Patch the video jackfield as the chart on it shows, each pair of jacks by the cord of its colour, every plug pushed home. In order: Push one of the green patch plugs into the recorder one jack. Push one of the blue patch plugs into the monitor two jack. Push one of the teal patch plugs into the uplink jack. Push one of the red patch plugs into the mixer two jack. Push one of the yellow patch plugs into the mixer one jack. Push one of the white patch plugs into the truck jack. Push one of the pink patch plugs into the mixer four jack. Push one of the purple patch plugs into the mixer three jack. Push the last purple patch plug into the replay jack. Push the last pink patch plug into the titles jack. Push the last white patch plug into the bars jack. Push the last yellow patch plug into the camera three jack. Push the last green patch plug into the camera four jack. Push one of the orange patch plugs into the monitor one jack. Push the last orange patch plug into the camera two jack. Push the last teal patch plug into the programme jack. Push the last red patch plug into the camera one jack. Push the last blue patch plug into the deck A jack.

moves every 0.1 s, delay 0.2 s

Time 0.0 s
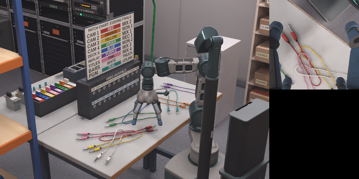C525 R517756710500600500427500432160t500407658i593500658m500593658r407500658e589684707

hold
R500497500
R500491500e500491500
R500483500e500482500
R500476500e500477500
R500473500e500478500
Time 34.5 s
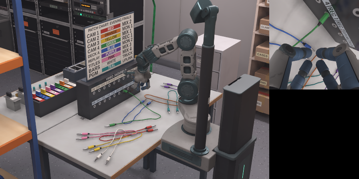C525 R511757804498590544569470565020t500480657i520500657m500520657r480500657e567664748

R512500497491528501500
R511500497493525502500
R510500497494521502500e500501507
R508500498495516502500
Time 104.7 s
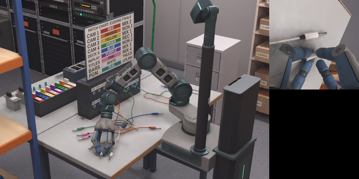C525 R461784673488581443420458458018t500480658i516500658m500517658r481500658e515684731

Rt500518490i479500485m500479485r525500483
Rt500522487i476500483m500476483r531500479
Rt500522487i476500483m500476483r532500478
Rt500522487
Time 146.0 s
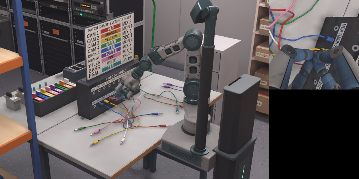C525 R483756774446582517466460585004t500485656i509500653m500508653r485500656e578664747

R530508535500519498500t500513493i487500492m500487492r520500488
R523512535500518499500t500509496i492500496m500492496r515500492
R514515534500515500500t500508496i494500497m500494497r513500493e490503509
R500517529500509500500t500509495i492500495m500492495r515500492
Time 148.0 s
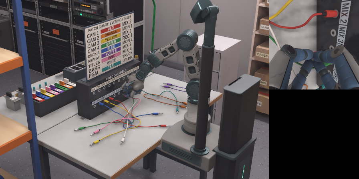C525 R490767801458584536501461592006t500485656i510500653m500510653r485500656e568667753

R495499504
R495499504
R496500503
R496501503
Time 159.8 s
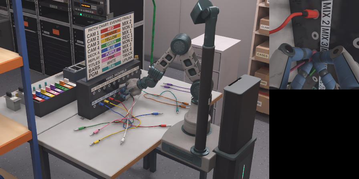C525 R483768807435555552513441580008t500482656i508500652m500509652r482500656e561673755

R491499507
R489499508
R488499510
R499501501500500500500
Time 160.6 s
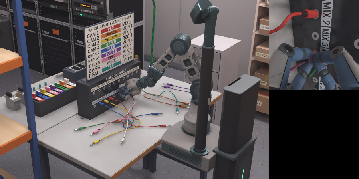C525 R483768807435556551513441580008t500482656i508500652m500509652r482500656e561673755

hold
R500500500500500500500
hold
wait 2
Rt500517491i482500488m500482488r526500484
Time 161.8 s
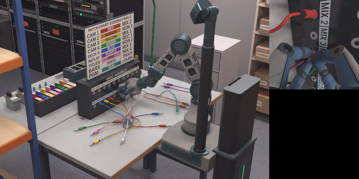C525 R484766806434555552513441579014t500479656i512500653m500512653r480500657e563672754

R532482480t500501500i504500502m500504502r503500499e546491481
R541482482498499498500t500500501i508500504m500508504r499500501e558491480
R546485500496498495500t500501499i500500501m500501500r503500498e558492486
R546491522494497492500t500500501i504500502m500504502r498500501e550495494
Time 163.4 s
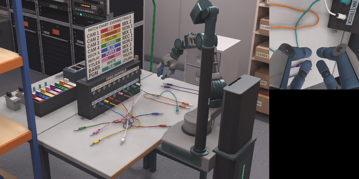C525 R551757853464591519476471593021t500480657i520500658m500520657r480500657e597676775

R526500532496498492500
R521500527497499493500e499522528
R514500520498499495500
R510500513499499497500
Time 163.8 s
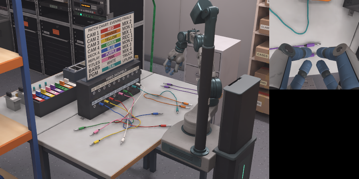C525 R561757865473595513470479593021t500480657i520500658m500520657r480500657e596685789

R504500506
hold
R500499500
hold
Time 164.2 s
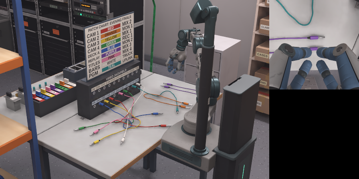C525 R564757868475596512469481593021t500480657i520500658m500520657r480500657e596688793

hold
hold
R498504500501500502500
R496510501503501505500
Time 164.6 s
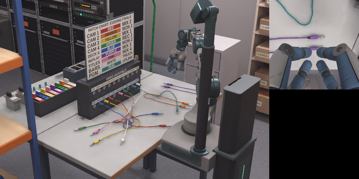C525 R564757868475596512469481593021t500480657i520500658m500520657r480500657e596688793

R494516501504501508500
R492520500505501510500
R489527500507501514500
R487532501508502516500
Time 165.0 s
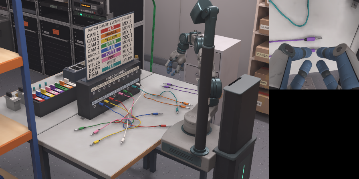C525 R560764869464591518473471592021t500480657i520500658m500520657r480500657e599688791

R490533501507502514500
R492530500506502510500
R495525499503501506500
R499520499
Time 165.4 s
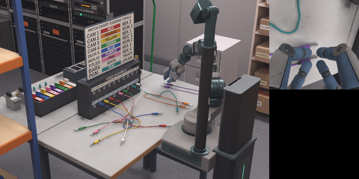C525 R556777869449582527482459589021t500480657i520500658m500520657r480500657e603691791

R500515501
R499512500
R500507500501500500500
R500505499
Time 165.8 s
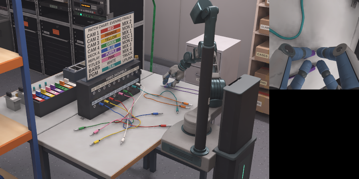C525 R556783869448581527482459589021t500480657i520500658m500520657r480500657e603694793

R500503500
hold
hold
Ri495500500m500496500
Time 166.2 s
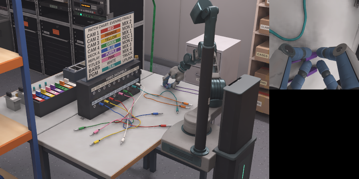C525 R556784869448581528482458589021t500480657i520500658m500520657r480500657e603695794

hold
Ri495500500m500496500
Rt500504498i494500497m500495497r507500497
Rt500513494i483500489m500483490r520500490
Rt500521488i473500480m500473481r530500481
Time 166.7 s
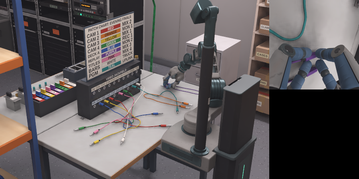C525 R556784869448581528482458589018t500480657i516500658m500517657r480500657e603695794

Rt500521488i474500481m500474482r531500480
Rt500520488r531500479
Rr528500481
Rm500477484
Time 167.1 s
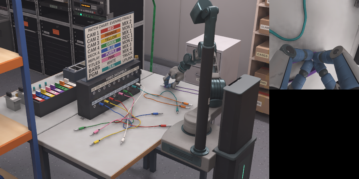C525 R556784869448581528482458589005t500485655i508500652m500509653r485500655e603695794

hold
Rt500516491i480500487m500480487r526500484
Rt500511495i488500493m500487493r518500490
Rt500506497i494500497m500494497r511500494
R500497500
R500492500t500507497i493500496m500492496r512500494
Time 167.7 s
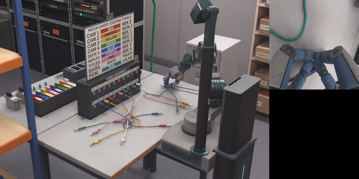C525 R556784869448581528482458589006t500485655i509500653m500510653r485500655e603695794

R500483500i491500495m500491495r513500493
R499475498t500508496
R494469492500501500500i490500494m500490494r514500492e499484485
R487466483t500509496m500489494r515500492e497479478
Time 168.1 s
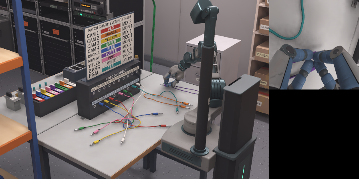C525 R556778869448581528482458589007t500485655i509500653m500510654r485500655e603692792

R478467470499502499500t500509495i489500493m500488493r515500491e492473469
R471471461499503499500t500510495i488500493r516500491
R465478455499503499500t500511494i486500491m500486491r518500489
R465484453499503499500t500513493i483500489m500483489r521500487
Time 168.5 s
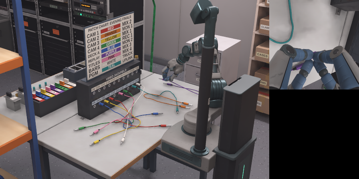C525 R547764858450581529485459590006t500485655i509500653m500510653r485500655e600681779

R464490452499503500500r522500487
R463493451499503500500t500513492
R463496451499503499500
R463498451499503499500t500516491i481500487m500480487r525500484
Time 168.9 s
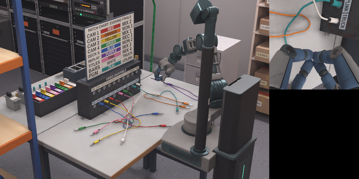C525 R534760840451582531488459591006t500485655i508500653m500510653r485500655e595671764

R463499451499503499500t500514492i484500489m500483489r521500486
R464500451500503499500t500516491i481500487m500480487r524500484
R463501451500503499500t500515492i482500488m500482488r523500485
R463502451499503499500t500509496i490500494m500490494r515500492
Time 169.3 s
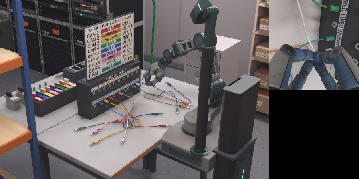C525 R519759819453582532492460591006t500485655i508500653m500510653r485500655e591667753

R463502451499503499500t500508496i492500495m500492495r513500493
R463503452499503499500t500510495i489500493m500488493r516500491
R462506458t500512493i485500490m500485490r520500488
R462511468500502499500t500514492i482500488m500481488r523500486
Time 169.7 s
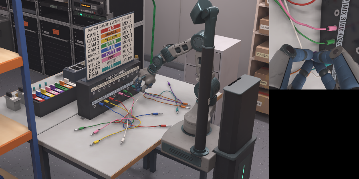C525 R504760798456583534496460592007t500485655i509500653m500510653r485500655e585666748

R466514487t500516491i481500487m500480487r524500484
R473515503
R482513510t500516490i480500486m500479486r525500483
R489509508t500519489i477500483m500476483r528500480
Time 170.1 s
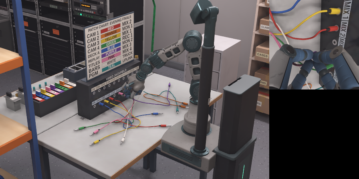C525 R488765789458584535498461592006t500485655i508500653m500510653r485500655e570668750

R495504504t500516490i480500486m500479486r525500483e497507503
R499501502t500511494i487500492m500487492r518500489e501505501
Rt500506497i494500497m500494497r511500494e501502500
hold
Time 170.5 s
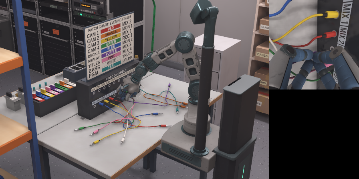C525 R484768791458584535498461592006t500485655i508500653m500510653r485500655e566670751

Rm500493496
Rt500507497
R500500500i492500495m500491495r512500493
Rt500508496i491500494r513500493
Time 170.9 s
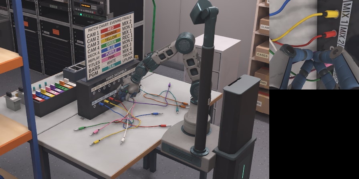C525 R485768791458584535498461592007t500484655i509500654m500511654r485500655e567670751

Rm500490494
Rt500509496i490500494m500489494r514500492
Rt500509495m500489493r515500491
R499500500500501500500t500510495i489500493m500488493
R497499502500503502500i488500493r516500491
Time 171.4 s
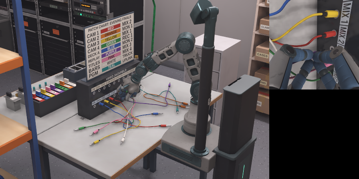C525 R485768791457584535498461592007t500484655i509500653m500510654r485500655e567670751

R494499504501505503500t500511494i488500492m500487492r517500490
R493499505i487500492
R493500505
R495500505
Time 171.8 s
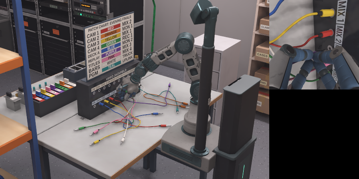C525 R482768792457582537503460592007t500485655i509500653m500510653r485500655e565670751

R496500504
R496500503
R496500503
R497500503
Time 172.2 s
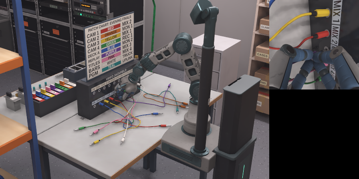C525 R480768794457582537503460592007t500485655i509500653m500510653r485500655e563671752

R498500502
R499500501
hold
hold
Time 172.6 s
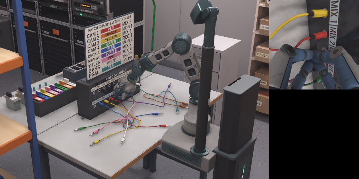C525 R479768795457582537503460592007t500485655i509500653m500510653r485500655e562671752

R499500501
R497500502
R496500503500500501500
R496500503502500502500
R496499504503501504500t500512494i486500491m500485491r519500489
R494500504504501506500t500514492i483500488m500482488r522500486
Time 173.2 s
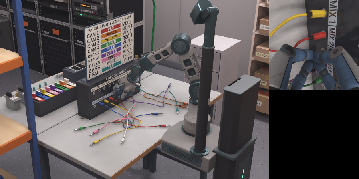C525 R479768796456581538504459591007t500485655i509500653m500510653r485500655e561672752

R494500505505500507500t500516491i480500486m500479486r525500484
R495501504506500507500t500518489i477500484m500477483r528500481
R495500504506500507500t500519489i477500483m500476483r528500480
R493500506505500506500
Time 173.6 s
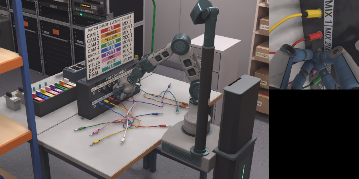C525 R477768797450575543508454589006t500485655i508500653m500510653r486500655e561672752

R491500507504500505500
R490500508
R488500510
R487500511500500501500
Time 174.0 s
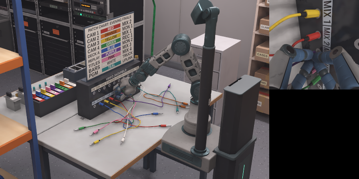C525 R477768797447571546509451587006t500485655i508500653m500510653r485500655e560672751

R487500510
Re495505503
hold
hold
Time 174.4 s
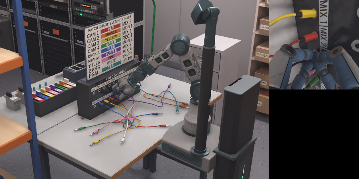C525 R474767799447572545509452587006t500485655i508500653m500510653r485500655e559673752

hold
R497500501t500517490i479500485m500478485r527500482
R499499499t500510494i490500493m500489492r516500490
R499494499t500499500i506500502m500504501r501500499
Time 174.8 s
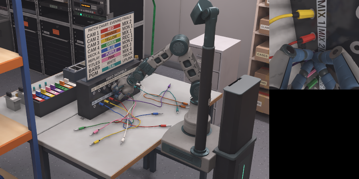C525 R474767799447571546510452587006t500485655i508500653m500510653r485500655e559673752

R500487498t500493502i514500505m500512504r492500502
R507480493t500492502i514500504m500512504r492500502
R516477489500501500500t500495502i510500504m500508504r493500503
R529481492499504498500t500500501r498500502
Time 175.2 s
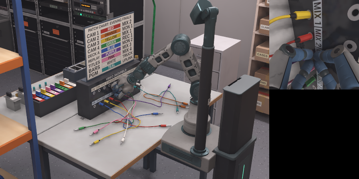C525 R476761797446571546510451587022t500478657i519500656m500520656r480500656e563671751

R539487498498507497500i500500501r501500501
R542493513496512496500
R542497527494515495500
R540500535493517495500
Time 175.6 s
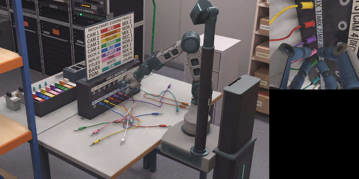C525 R490756798453574549517453587023t500479658i521500658m500521658r479500658e576668748

R539500538493518495500
R539500537493518495500
R538500537493517495500
R538500537493517496500
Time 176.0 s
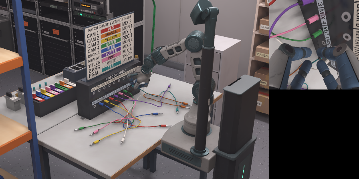C525 R507756813471582550536460585022t500479658i521500658m500521658r480500658e579667750

R538500538493517497500
R539501538493518497500
R539501538493518498500e500507519
R538500537493517498500
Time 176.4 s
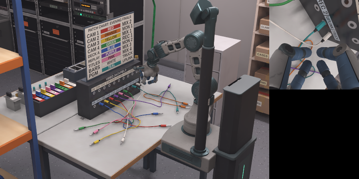C525 R524757829488588546554467577022t500479658i521500658m500521658r480500658e579668756

R539500537492517499500
R538501538492517500500
R538501538493517500500
R536500534494516500500
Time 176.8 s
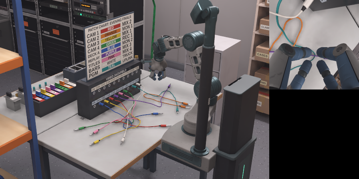C525 R540757845500593537572475564022t500479658i521500658m500521658r480500658e579672766

R531500530494514500500
R526500526495512500500
R522500521496509501500
R515500515498507501500
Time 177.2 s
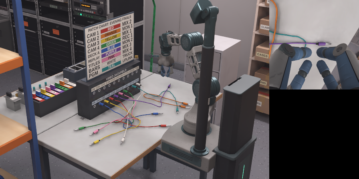C525 R554757858506596527584480550022t500479658i521500658m500521658r480500658e578677777

R510500510499504500500
R504500504500502500500
R501500501
hold
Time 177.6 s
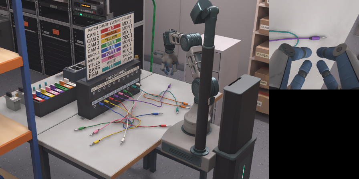C525 R559757862507597524588482544022t500480658i521500658m500521658r480500658e578679781

R500500500
R500501500
R500504502502500499500
R500509504505500498500
R499515506509501497500
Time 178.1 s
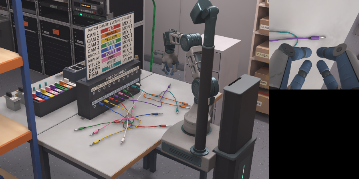C525 R559758863508596526588481544022t500480658i521500658m500521658r480500658e578679781

R500520509512501496500
R499527511515501495500e493508500
R500532513517501494500
R500532511516501494500
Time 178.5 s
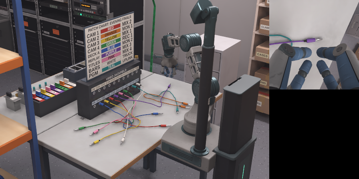C525 R559765866512592538587472540022t500480658i521500658m500521658r480500658e576680780

R499529508512501496500
R499525504507500498500
R501521501
R500515500
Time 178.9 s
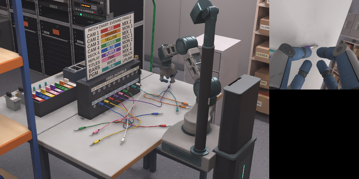C525 R559777871519582554585459532022t500480658i521500658m500521658r480500658e571686783

R499511499
R500508499
R500505500
R500503500
